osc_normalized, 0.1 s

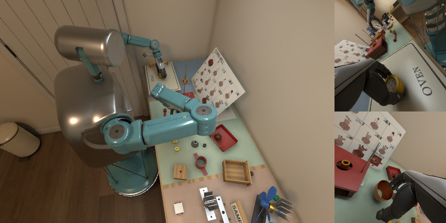R 400 -114 908, 0 0 -100, 77 -64 0, 72, tips 15 3 124, 21 90 125, 4 90 126. L 497 340 830, 0 -1 -100, -5 100 -1, 49, tips 18 -15 124, 21 -79 125, 4 -79 125. Base. Camera 121 -550 1666, 25 53 -81, 89 -46 -4

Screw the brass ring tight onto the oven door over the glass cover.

[0.000, 0.000, 0.000, 0.000, 0.000, 0.000, -0.49, 0.000, 0.000, 0.000, 0.000, 0.000, 0.000, 0.000, 0.000, 0.000, 0.000, 0.000, 0.000, 0.000, 0.000, 0.000, 0.28, 0.014, 0.122, 0.041, 0.001, -0.081, 0.022, -0.001, -0.050, 0.015, 0.000, 0.000, 0.000]
